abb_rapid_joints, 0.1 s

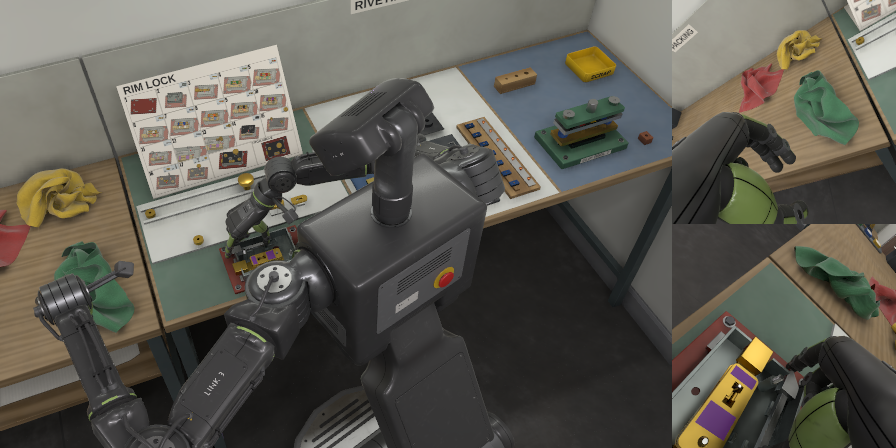R joints 55 16 -76 87 63 -53 -15, 446 77 847, 5 0 -100, 21 98 1, 56, tips 17 0 124, 15 99 126, 6 45 63, -10 43 56, -22 42 51. L joints 87 118 -74 123 95 -63 6, 300 484 1100, 0 -1 -100, -100 0 0, 36, tips 15 -21 125, 24 -72 126, 6 -72 126, -10 -40 66, -22 -39 60. Torso joints 469. Base. Camera -542 517 2169, 53 -38 -76, -60 -80 -2
T_ROB_R: MoveAbsJ [54.7,16.4,-76.1,87.0,62.6,-53.4,-15.0], vmax, fine, tool0;
T_ROB_R: g_MoveTo 56.5;
T_ROB_R: Set_thumb [16.8,0.2,124.3];
T_ROB_R: Set_index [14.9,98.8,125.5];
T_ROB_R: Set_middle [6.4,44.7,63.0];
T_ROB_R: Set_ring [-10.2,42.6,55.9];
T_ROB_R: Set_little [-21.9,41.7,50.7];
T_ROB_L: MoveAbsJ [86.8,118.5,-73.6,123.1,95.3,-63.4,6.2], vmax, fine, tool0;
T_ROB_L: g_MoveTo 36.4;
T_ROB_L: Set_thumb [15.5,-20.7,124.8];
T_ROB_L: Set_index [24.2,-72.0,125.5];
T_ROB_L: Set_middle [6.1,-72.3,125.5];
T_ROB_L: Set_ring [-9.8,-40.2,65.9];
T_ROB_L: Set_little [-21.5,-39.3,59.6];
Set_torso [468.9];
Set_base [0.0,0.0,0.0];

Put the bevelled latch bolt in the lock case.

T_ROB_R: MoveAbsJ [54.5,16.4,-76.1,86.8,62.6,-53.2,-15.2], vmax, fine, tool0;
T_ROB_R: g_MoveTo 41.9;
T_ROB_R: Set_thumb [17.2,20.8,124.3];
T_ROB_R: Set_index [15.1,81.2,128.7];
T_ROB_R: Set_middle [6.4,44.8,62.9];
T_ROB_R: Set_ring [-10.6,42.1,55.8];
T_ROB_R: Set_little [-21.2,40.9,51.4];
T_ROB_L: g_MoveTo 36.5;
T_ROB_L: Set_index [24.2,-72.1,125.6];
T_ROB_L: Set_middle [6.1,-72.1,125.5];
T_ROB_L: Set_ring [-9.8,-40.3,65.4];
T_ROB_L: Set_little [-21.4,-39.3,59.3];
Set_base [-0.2,0.1,0.0];
